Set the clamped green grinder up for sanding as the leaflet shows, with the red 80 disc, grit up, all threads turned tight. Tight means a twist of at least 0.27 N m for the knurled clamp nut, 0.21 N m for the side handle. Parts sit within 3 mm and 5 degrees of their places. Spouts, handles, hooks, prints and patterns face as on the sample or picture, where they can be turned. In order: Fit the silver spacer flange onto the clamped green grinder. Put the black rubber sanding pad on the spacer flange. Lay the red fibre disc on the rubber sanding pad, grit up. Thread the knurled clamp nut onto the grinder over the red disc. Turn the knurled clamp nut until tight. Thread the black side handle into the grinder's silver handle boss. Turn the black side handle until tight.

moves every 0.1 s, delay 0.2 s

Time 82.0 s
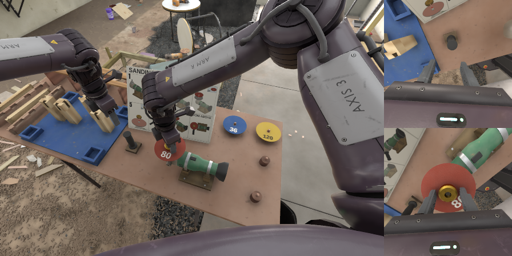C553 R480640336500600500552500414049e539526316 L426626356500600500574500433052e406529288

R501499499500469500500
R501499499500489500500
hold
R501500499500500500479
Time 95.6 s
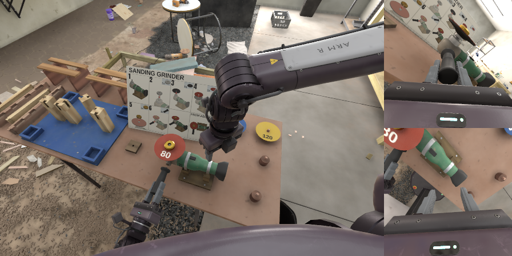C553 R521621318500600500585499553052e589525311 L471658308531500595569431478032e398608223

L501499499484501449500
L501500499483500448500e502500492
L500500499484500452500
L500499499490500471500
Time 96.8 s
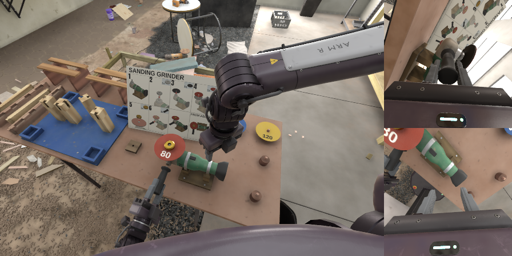C553 R521621318500600500585499553052e589525311 L472658309531500595454412515032e400609217

L502499505
L502500504
hold
hold
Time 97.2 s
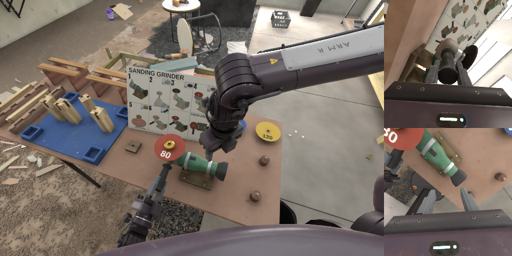C553 R521621318500600500585499553052e589525311 L473658312531500595454412515033e401610218

L501499500507500521500
L501499500514500542500e497500512
L501499500517500549500
L501499500517500549500
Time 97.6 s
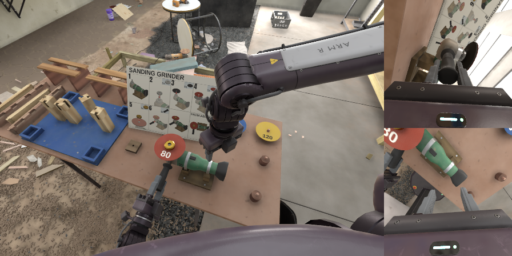C553 R521621318500600500585499553052e589525311 L473658312531500595475404508032e401610219

L501499500517500549500e499499512
L501499500517500549500
L501499500517499550500
L501499500517499550500e499500512
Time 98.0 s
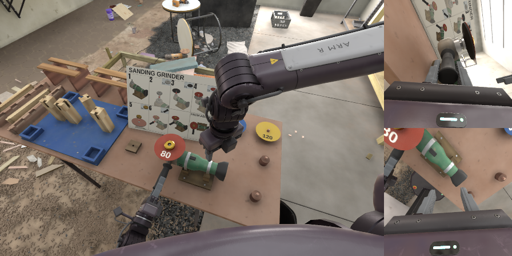C553 R521620318500600500585499553052e589525311 L473658312531500595538409487032e400609224

L501499500517499549500
L501499500517499549500
L501499500517499549500
L501499500517499549500e500500512
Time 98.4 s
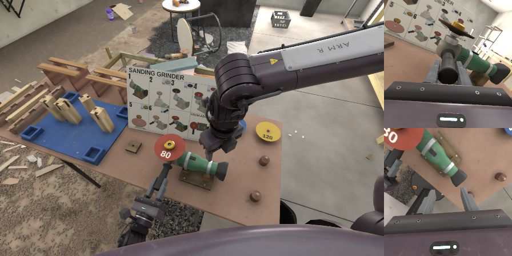C553 R521621318501600500585499553052e589525311 L473658312532500595592474469032e399609229

L501499500517499549500
L501499500517499549500
L501499500517499549500e502501501
L501499500517499549500
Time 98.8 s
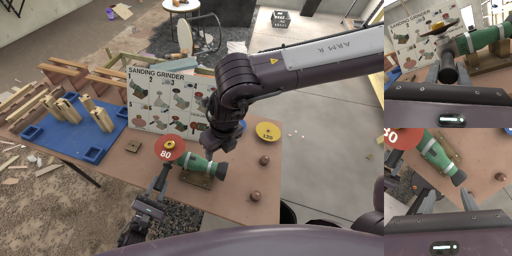C553 R521620318500600500585499553052e589525311 L473658312532500595586542471032e399608233

L501499500517499549500e502502498
L501499500517499549500
L501499499517499549500
L501499499518499549500e502501499
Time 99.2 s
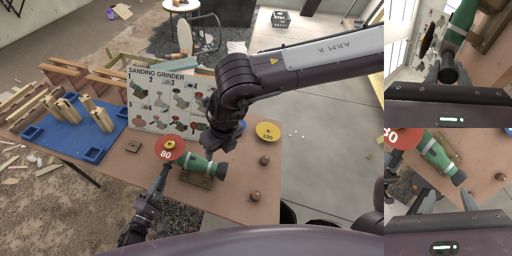C553 R521620318500600500585499553052e589525311 L473658312532500595524597492032e399608233

L501499499518499549500
L501499498518499549500e502501499
L501499498517500549500
L500499498517500549500e501501500
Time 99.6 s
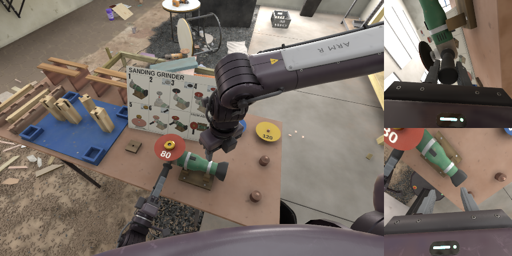C553 R521621318500600500585499553052e589525311 L473658312531500595451586516032e399608233

L500499498518500549500e501502496
L500499497517500549500
L500499497517500549500
L500500497516500546500
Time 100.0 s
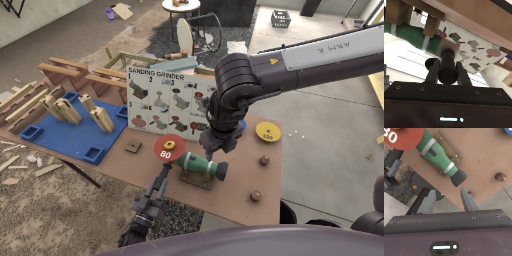C553 R521621317500600500585499553052e589525310 L473658312531500595410533529032e399608233

L500500497510500529500
hold
hold
hold
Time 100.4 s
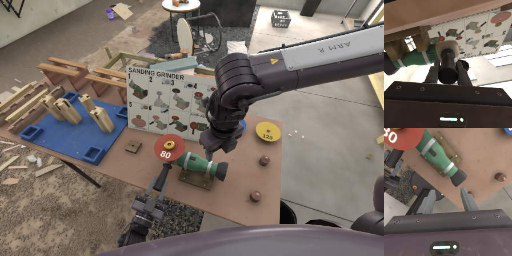C553 R521620317500600500585500553052e589525310 L473658312531500595410468529032e399608235

L500500497500500500513
hold
hold
hold
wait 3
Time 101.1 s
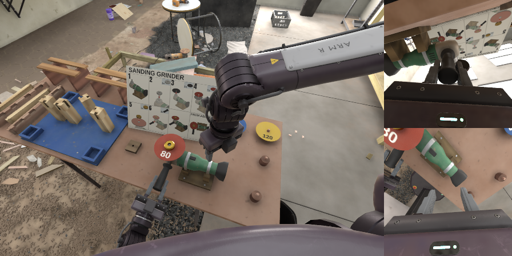C553 R521620317500600500585500553052e589525310 L473658312531500595410467529039e399608235

hold
L500499500496500488500
L500499499490500468500
L500499499485500454500
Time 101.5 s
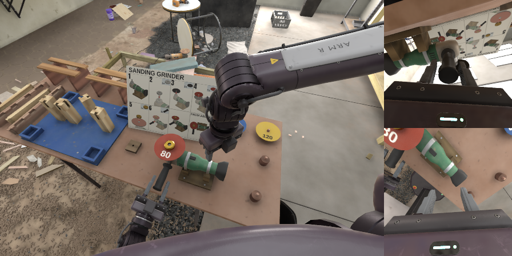C553 R521620318500600500585499553052e589525311 L473658312531500595410468529045e399608235

L500500499483500450500e500500494
L500500499483500450500
L501499500483500450500
L501499499483500450500
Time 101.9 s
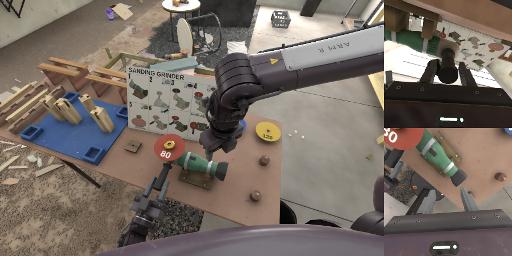C553 R521620318500600500585499553052e589525311 L472658312531500595407521530045e399609232

L500499499484500450500
L500500499484500449500e501501493
L500500499483500449500
L501500499483500450500
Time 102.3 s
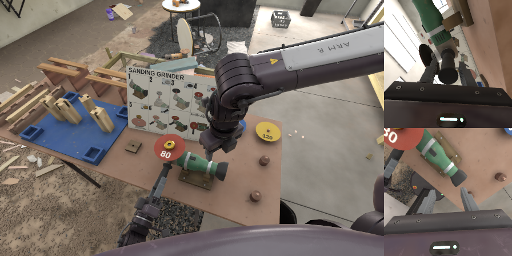C553 R521621318500600500585499553052e589525311 L473658312531500595458590514045e399609227

L500499500483500450500
L500499499483501449500
L500499499483501450500
L501499499483500450500e503501493
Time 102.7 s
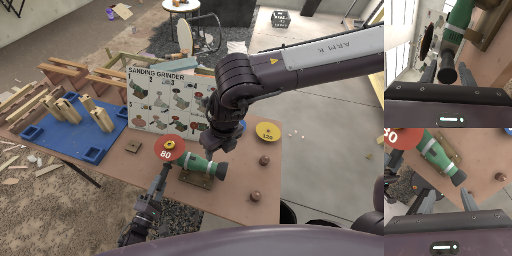C553 R521620318500600500585499553052e589525311 L473658312531500595534594489045e400609223

L501499499483500450500
L501500499483500450500
L500500500483500450500
L500500499483500450500
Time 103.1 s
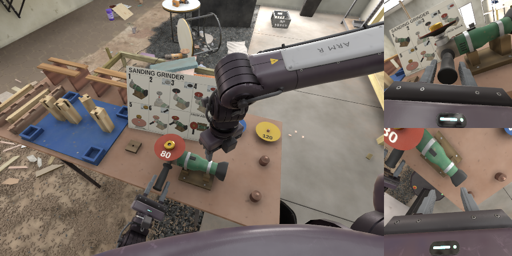C553 R521621318500600500585499553052e589525311 L473658312531500595588539471045e401610219

L500499499484500450500e504501492
L500499499483500449500
L500500500483500450500
L500499499483500450500
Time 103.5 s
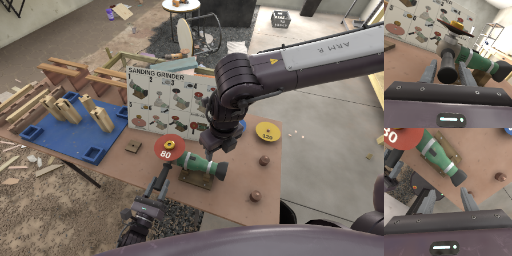C553 R521621318500600500585499553052e589525311 L473658312531500595587460471045e403610214

L500499499483500449500
L500500499484500450500e506501491
L501500499484500450500
L501500499483500450500
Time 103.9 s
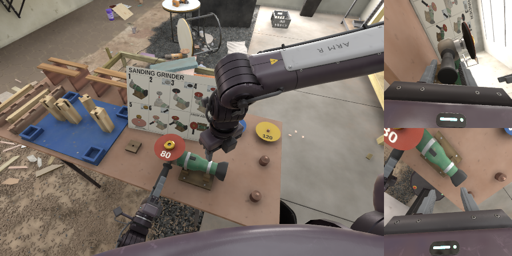C553 R521621318500600500585499553052e589525311 L473658312531500595532406490045e406610208

L500499499483500449500
L500499499487500461500
L500499499494500482500
hold
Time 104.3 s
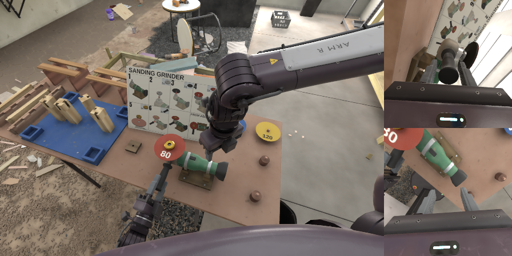C553 R521621318500600500585499553052e589525311 L473658312531500595457411514045e409611203

hold
L500500500500500500480
hold
hold
hold
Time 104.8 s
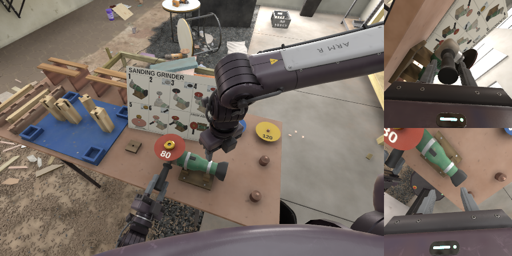C553 R521621318500600500585499553052e589525311 L473658312531500595443420518045e410611202

hold
hold
hold
hold
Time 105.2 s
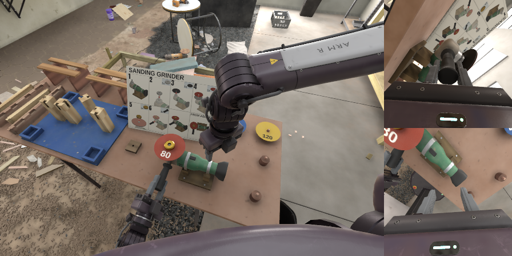C553 R521621318500600500585499553052e589525311 L473658312531500595443420518032e410611202

L501500499504500512500e496500507
L501500499511500533500
L501500499516500547500
L501500499517500551500
L501500499517500552500
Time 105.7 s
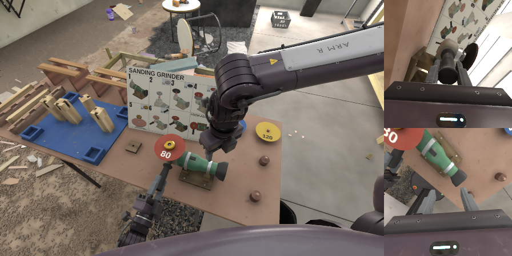C553 R521621318500600500585499553052e589525311 L473659312531500595472404509032e409611204

L501500499517500552500e491500515
L501500499517500552500
L501500499517500552500
L501500499517500552500
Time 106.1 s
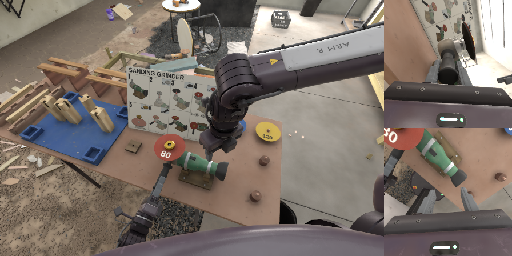C553 R521621318500600500585499553052e589525311 L473658312531499595548414484032e405610209

L500500499517500552500
L500500499517499552500e495499514
L500500499517499552500
L500500499517499552500
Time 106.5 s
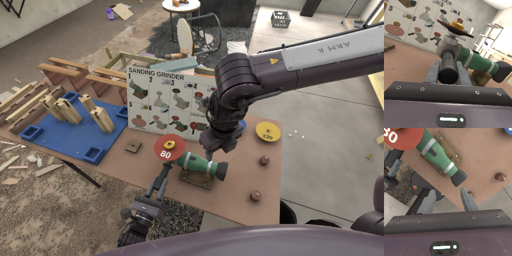C553 R521621318500600500585499553052e589525311 L473658312531499595593480469032e403610214

L500500499517499552500
L500500499517499552500
L500500499518499551500e498500513
L500499499518499551500
